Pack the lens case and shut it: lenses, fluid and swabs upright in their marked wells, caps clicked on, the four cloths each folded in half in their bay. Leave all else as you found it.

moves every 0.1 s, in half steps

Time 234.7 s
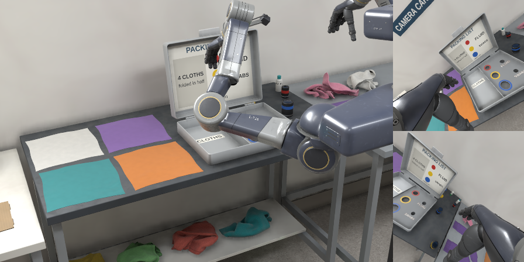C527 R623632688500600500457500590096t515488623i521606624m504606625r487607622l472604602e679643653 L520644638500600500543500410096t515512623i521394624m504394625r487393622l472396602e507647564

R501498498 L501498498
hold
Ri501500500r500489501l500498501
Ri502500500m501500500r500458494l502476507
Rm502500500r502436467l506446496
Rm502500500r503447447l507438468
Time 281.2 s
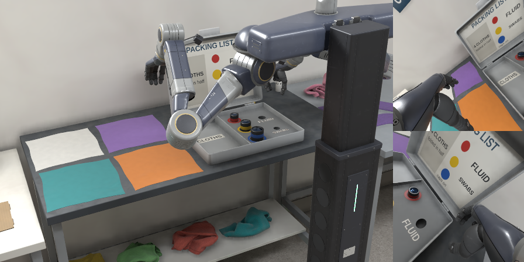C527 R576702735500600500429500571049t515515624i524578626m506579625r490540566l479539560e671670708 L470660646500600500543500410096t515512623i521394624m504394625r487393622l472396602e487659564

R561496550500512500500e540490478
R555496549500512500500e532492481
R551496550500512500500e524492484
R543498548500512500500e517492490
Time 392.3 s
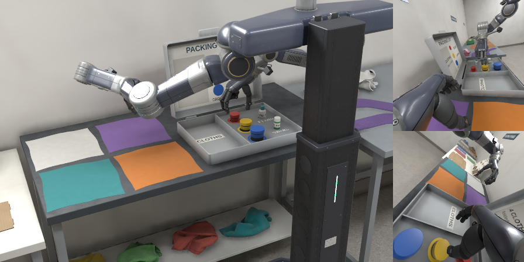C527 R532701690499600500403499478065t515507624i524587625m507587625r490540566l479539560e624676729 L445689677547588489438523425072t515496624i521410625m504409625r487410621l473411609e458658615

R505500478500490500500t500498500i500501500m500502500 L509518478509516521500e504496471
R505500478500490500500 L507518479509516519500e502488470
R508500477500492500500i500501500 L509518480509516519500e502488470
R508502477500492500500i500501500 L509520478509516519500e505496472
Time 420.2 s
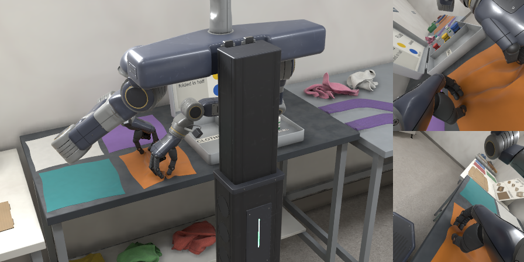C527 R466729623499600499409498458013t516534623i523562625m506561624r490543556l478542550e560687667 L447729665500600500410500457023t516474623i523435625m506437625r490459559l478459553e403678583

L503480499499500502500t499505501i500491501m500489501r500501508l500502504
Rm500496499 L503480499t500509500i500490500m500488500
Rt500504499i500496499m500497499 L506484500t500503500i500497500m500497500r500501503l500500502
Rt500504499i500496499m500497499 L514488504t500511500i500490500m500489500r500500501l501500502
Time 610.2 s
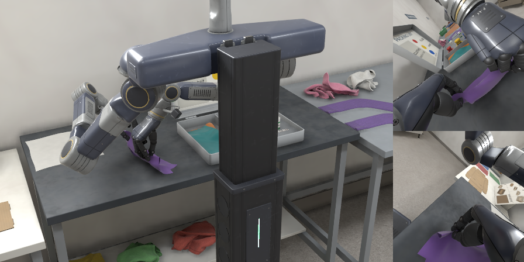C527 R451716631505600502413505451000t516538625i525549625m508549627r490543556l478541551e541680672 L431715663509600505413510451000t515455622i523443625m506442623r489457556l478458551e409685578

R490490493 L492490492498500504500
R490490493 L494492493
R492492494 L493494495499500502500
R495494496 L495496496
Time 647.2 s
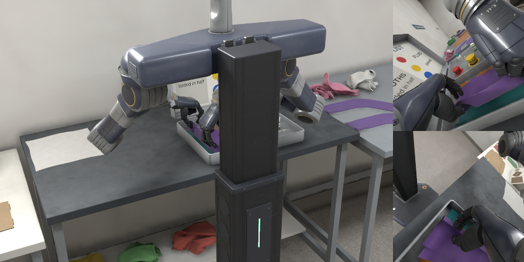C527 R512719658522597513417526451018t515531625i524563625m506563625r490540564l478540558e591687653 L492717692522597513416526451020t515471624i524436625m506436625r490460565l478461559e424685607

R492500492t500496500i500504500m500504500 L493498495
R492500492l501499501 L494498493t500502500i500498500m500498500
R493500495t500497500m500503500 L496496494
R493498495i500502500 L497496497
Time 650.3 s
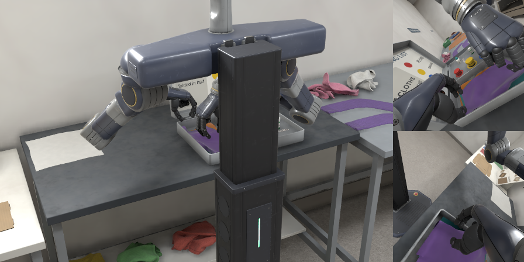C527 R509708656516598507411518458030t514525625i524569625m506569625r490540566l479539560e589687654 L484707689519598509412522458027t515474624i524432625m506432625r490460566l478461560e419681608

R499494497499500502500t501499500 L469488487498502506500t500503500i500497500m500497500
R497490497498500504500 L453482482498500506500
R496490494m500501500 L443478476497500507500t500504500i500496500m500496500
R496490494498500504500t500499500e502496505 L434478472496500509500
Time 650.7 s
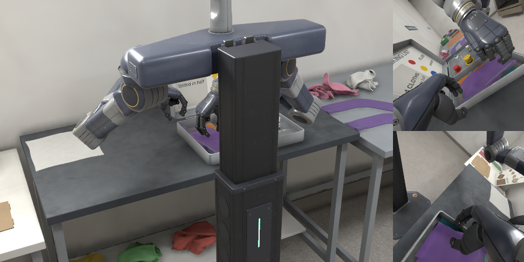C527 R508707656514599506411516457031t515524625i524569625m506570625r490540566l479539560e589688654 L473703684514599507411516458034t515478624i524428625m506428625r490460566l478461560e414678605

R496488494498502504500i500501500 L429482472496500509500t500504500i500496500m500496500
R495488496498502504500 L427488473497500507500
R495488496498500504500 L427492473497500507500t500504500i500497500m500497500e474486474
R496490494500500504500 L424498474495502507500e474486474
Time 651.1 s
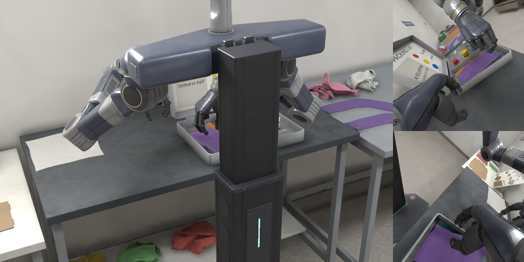C527 R507704655511599505410512458032t515524625i524570625m506570625r490540566l479539560e589687655 L456701679508600505410510457042t515481624i524425625m506425625r490460566l478461560e408676598

R496490494500500504500t500499500m500501500 L424502474496502505500t500503500i500498500m500498500e479490474
R495490496498500504500 L424502474498500504500e482494471
R495490496498500504500i500501500 L424504474498500504500t500502500i500497500m500497500e484494471
R498492495498500504500 L423508476498500504500i500498500e487492475
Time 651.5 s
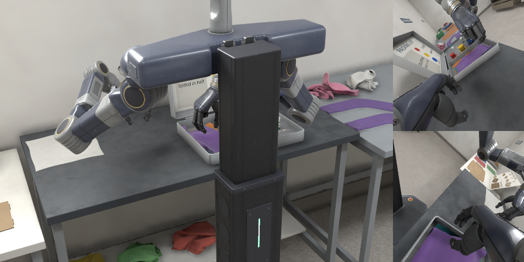C527 R505702654508600504410509458033t515523625i524571625m506571625r490540566l479539560e588687655 L438702673506600503410507458047t514484624i524422625m506422625r490460566l478461560e404675592

R498492495498500504500t500499500i500501500m500501500 L423508476498500506500t501503500i500497500m500497500e486490477
R496492494498500504500 L423508476498500506500
R496492494498500506500t500499500i500501500m500501500 L423510476498500506500t500503500i500497500m500498500
R495494496t500499500 L424512479
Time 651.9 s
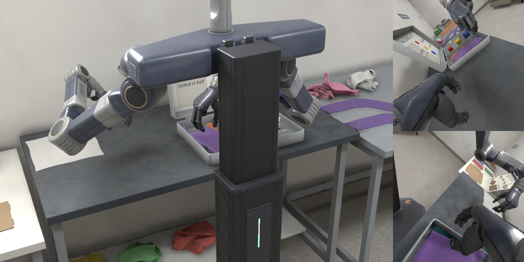C527 R504701653505600503409506458035t515522625i524572625m506572625r490540566l479539560e588688654 L421705668502600502409503458052t515487624i524419625m506420625r490460566l478461560e401673586

R497494497498500504500t500498500i500501500m500501500 L424512479498500504500t500502500i500498500m500498500
R498494495498500504500i500501500 L426512480498500504500e487482490
R496494494498500504500i500501500m500501500 L427514478498500504500t500502500i500498500m500498500e486480492
R496494494498500504500i500501500m500501500 L424518479498500504500e488484497
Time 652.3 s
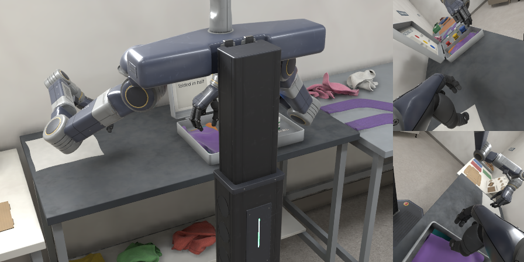C527 R503699653502600501409503458038t515520625i524573625m506573625r490540566l479539560e588688654 L404708664501600501409501458056t515489624i524418625m506418625r490460566l478461560e398670584

R497496497498500506500t500499500i500502500m500502500 L420520479t500502500m500498500e490484502
R497496497i500501500m500501500 L420526479m500499500e492484508
R498496495498500504500 L423532481i500499500m500499500e493482512
R496496494 L433538483t500501500m500499500
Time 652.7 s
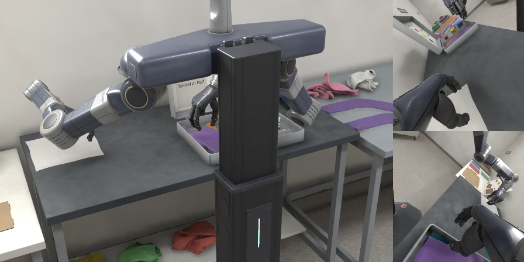C527 R502699652499600500409499458040t515520624i524574626m506574625r490540566l479539560e588689653 L386715659500600500410500457059t515490624i524417625m506416625r490460566l478461560e397667585

R498496495 L446542484
R499498497 L463544489
R499498497 L477544492
L489538495
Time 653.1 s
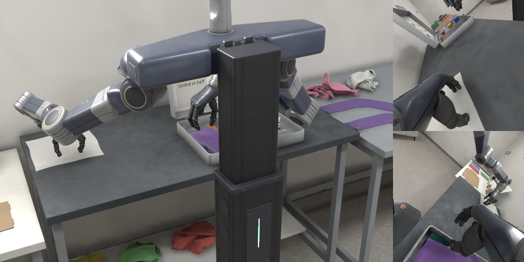C527 R501698651499600500409499458040t515520624i524574626m506574625r490540566l479539560e587689654 L378725657500600500409500458060t515490624i524416625m506416625r490460566l478461560e397666589

R502498496 L496526498
R502500496 L501512498
hold
L501498498
hold
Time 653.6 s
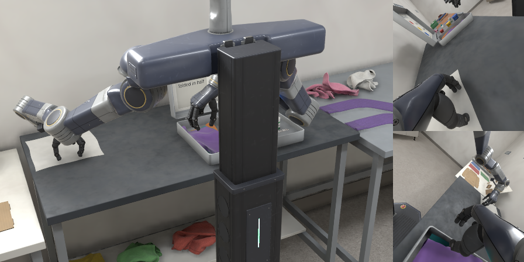C527 R501698651499600500409499458040t515520624i524574626m506574625r490540566l479539560e587689654 L377728657500600500409500458060t515490624i524416625m506416625r490460566l478461560e398666590

hold
L503498499
hold
L503498499
R504500500 L504498500
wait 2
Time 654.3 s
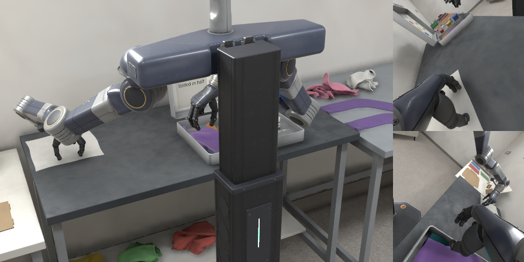C527 R501698651499600500409499458040t515520624i524574626m506574625r490540566l479539560e587689654 L378728658500600500409500458060t515490624i524416625m506416625r490460566l478461560e398666590

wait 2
L501502498
hold
L503502499
L503504499
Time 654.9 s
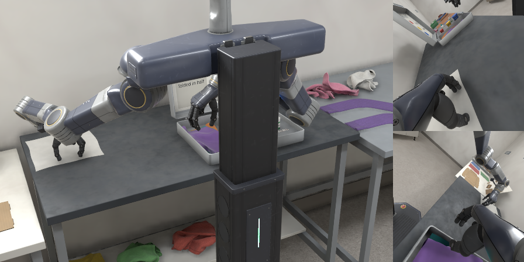C527 R501698651499600500409499458040t515520624i524574626m506574625r490540566l479539560e587689654 L378728657500600500409500458060t515490624i524416625m506416625r490460566l478461560e398666591

hold
L503500499
L503500497
L505502493
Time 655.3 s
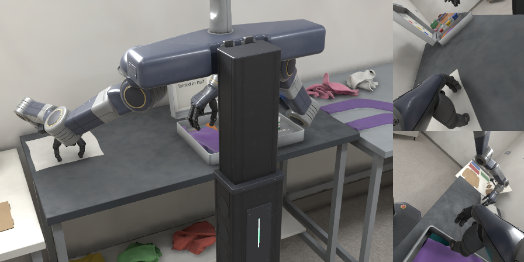C527 R501698651499600500409499458040t515520624i524574626m506574625r490540566l479539560e587689654 L378729657500600500409500458059t515490624i524416625m506416625r490460566l478461560e398667591

L507502490
L508504486
L510504482
L511504479
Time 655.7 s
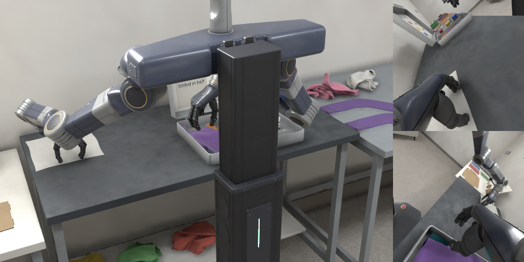C527 R501698651499600500409499458040t515520624i524574626m506574625r490540566l479539560e587689654 L379729655500600501410500457059t515490624i523416625m506416625r490460566l478461560e398669587

L511504474
L512506471
L516506468i501499500m501499500
L517506464m501499501
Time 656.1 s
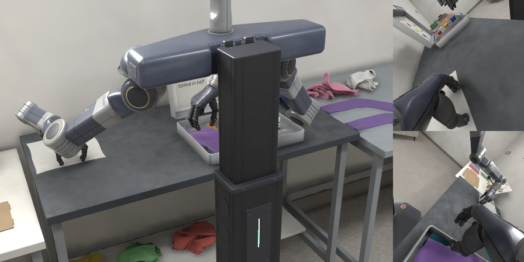C527 R501698651499600500409499458040t515520624i524574626m506574625r490540566l479539560e587689654 L381729650500600501410500457060t514490624i523416625m506416625r490460566l478461560e399672580

L518506462t501500501m502499501
L518506462
L519506460
L521506457t503500500
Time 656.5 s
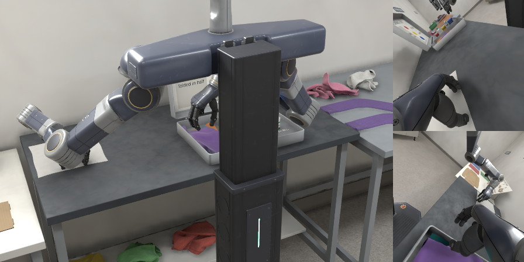C527 R501698651499600500409499458040t515520624i524574626m506574625r490540566l479539560e587689654 L385729643500600502410500457060t513491625i524415625m506416625r490460566l478461560e401676572

L521506455
L521506455
L521506455t503500500i499501500
L521506455
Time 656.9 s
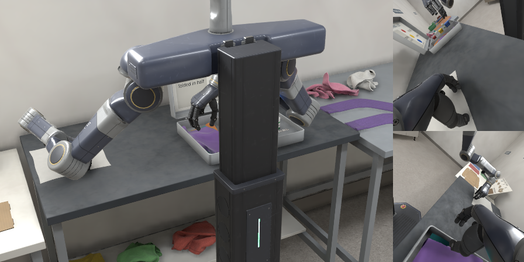C527 R501698651499600500409499458040t515520624i524574626m506574625r490540566l479539560e587689654 L389729634500600502410500457060t515491624i524415625m506416625r490460566l478461560e405681564

L521506455
L523506456
L522506457m501498501
L521506457t503500500
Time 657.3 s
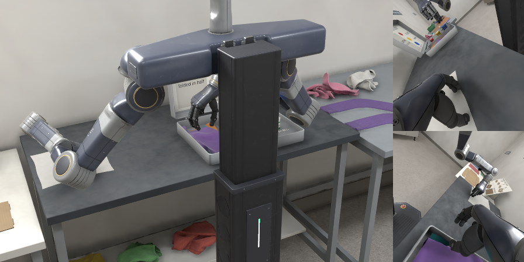C527 R501698651499600500409499458040t515520624i524574626m506574625r490540566l479539560e587689654 L393729626500600502410500457060t515491624i523416625m506416625r490460566l478461560e410685556

L521506457
L520506458
L519506460
L518506462
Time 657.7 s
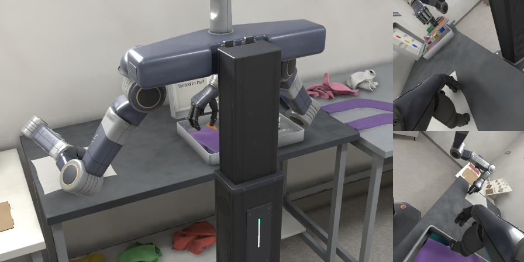C527 R501698651499600500409499458040t515520624i524574626m506574625r490540566l479539560e587689654 L397729618500600502410500457060t516491624i523416625m506416625r490460566l478461560e416688550

L517506466
L516506468t501501500
L515506469
L514506473
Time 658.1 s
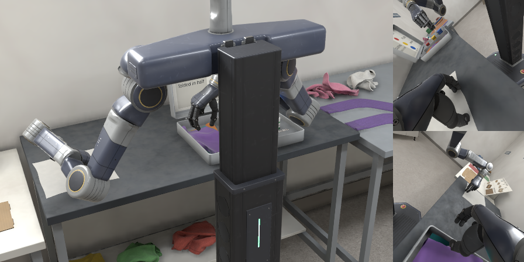C527 R501698651499600500409499458040t515520624i524574626m506574625r490540566l479539560e587689654 L399729612500600502410500457060t515491624i523416625m506416625r490460566l478461560e421690547

L511506474
L509506478
L508506482
L506504485
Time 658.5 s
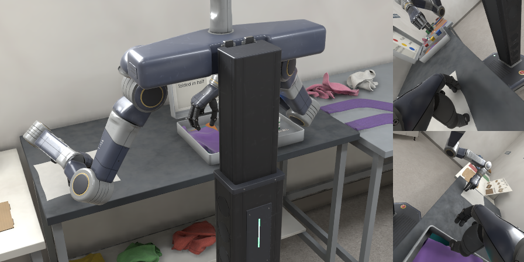C527 R501698651499600500409499458040t515520624i524574626m506574625r490540566l479539560e587689654 L401729609500600501410500457060t515491624i523416625m506416625r490460566l478461560e424691545

L505504489
L504506491t501500500
hold
Lm502498501
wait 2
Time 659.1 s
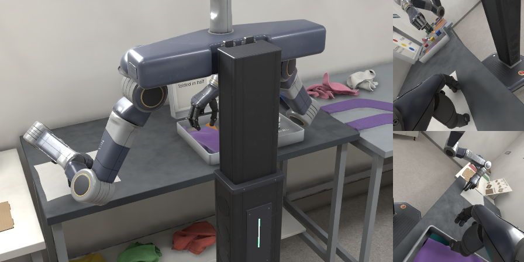C527 R501698651499600500409499458040t515520624i524574626m506574625r490540566l479539560e587689654 L401729608500600501410501457060t515491624i523416625m506416625r490460566l478461560e424691544

R489500491t500499500i500501500m500501500 L502498494i500499500
R477500484t500498500i500502500m500502500 L502488496t501501500m502497501
R464502478 L500480500496502498500t500501500e484486497
R453502473t500497500i500502500m500502500 L499474502t499501500i500499500m499500499e476480496
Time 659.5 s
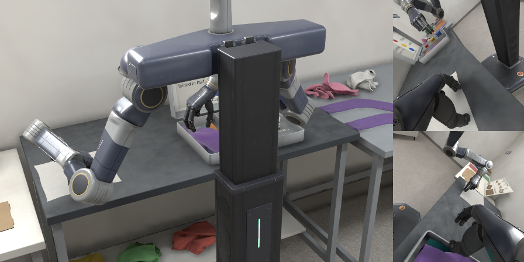C527 R496699648499600500409499458043t515518624i524576626m506576625r490540566l479539560e583689657 L401727608501600500409500458062t516491624i523415625m508413626r490460566l478461560e422690544

R445504470 L497476507e476480496
R442506469t500497500i500502500m500502500 L495480513t499501500i500499500e474480500
R442506469i500502500 L492484518m499500500e469476502
R442506469t500497500i500503500m500503500 L490486524i500499500m499499500e464472504
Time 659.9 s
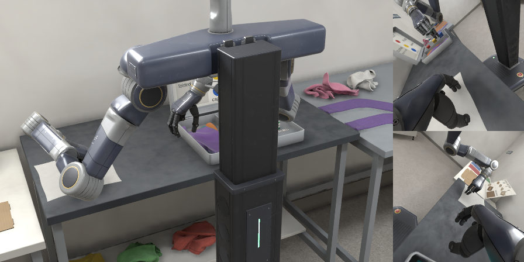C527 R483700642500600500409500458047t514516624i524578626m506578626r490540566l479539560e571688663 L400722611501600499409500458063t515492624i523414625m507414625r490460566l478461560e416685544

R441506471499500502500 L488486529t500501500e464474513
R441508471t501497500i500503500m500503500 L486488533i500499500m500499500
R441508471 L485490535t500501500
R440508472t500498500i500503500m500502500 L486494533t500501500i500498500m500499500
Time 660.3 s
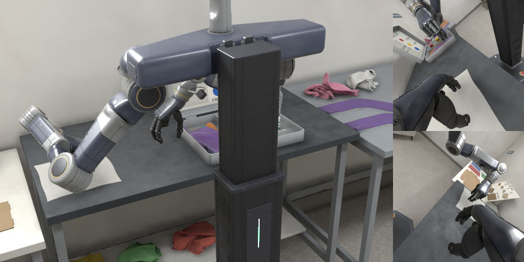C527 R469702635500600500409500457053t515513624i524581626m507581626r490540566l479539560e557687667 L396720618501600499409500458065t515493624i523414625m506413625r490460566l478461560e409681548

R440510472t500498500 L487496531t500501500
R440510472t500497500i500502500m500503500 L488498529t500501500
R441512475t500498500m500502500e443484506 L488498528t500501500
R440512477t500497500i500502500m500503500 L488498528t500501500m500499500
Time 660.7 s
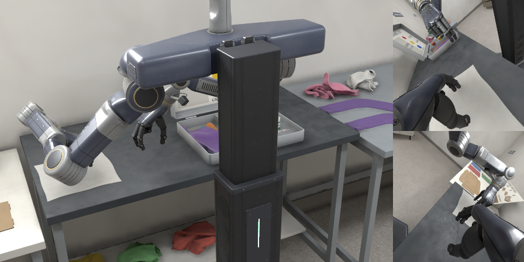C527 R455704629500600500410500457058t515510625i524583626m507583625r490540566l479539560e544684669 L392720625501600499409501458067t515494624i523412625m506412625r490460566l478461560e405678554

R439512479i500502500 L488500529t500501500
R439514479t500497500i500503500m500503500 L488500529t500502500i500499500m500499500
R440514477 L488500529t500501500
R440514477500500500500t500498500i500502500m500502500 L488500529t500501500i500499500m500499500
